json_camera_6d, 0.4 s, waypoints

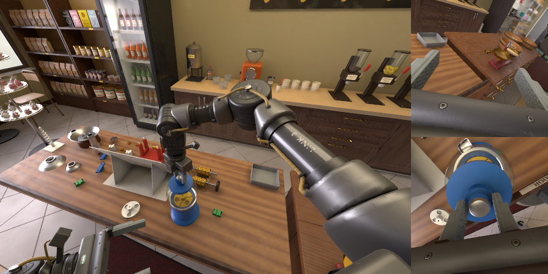R -105 167 667, 0 79 61, 77 39 -50, 37. L -145 250 368, 92 -14 37, 40 39 -83, 110. Base. Camera 816, 0 -79 -61
{"right": {"position": [-0.105, 0.167, 0.667], "rotation": [0.635, -0.470, 0.614, 0.773, 0.387, -0.503], "gripper": 0.037}, "left": {"position": [-0.145, 0.250, 0.368], "rotation": [0.027, -0.910, -0.413, 0.397, 0.389, -0.831], "gripper": 0.110}, "base": [0.000, 0.000, 0.000]}

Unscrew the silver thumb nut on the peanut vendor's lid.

{"right": {"position": [-0.105, 0.166, 0.668], "rotation": [1.000, 0.012, -0.015, -0.020, 0.610, -0.792], "gripper": 0.037}, "left": {"position": [-0.146, 0.250, 0.367], "rotation": [0.027, -0.910, -0.414, 0.398, 0.389, -0.831], "gripper": 0.110}, "base": [0.001, 0.000, 0.000]}
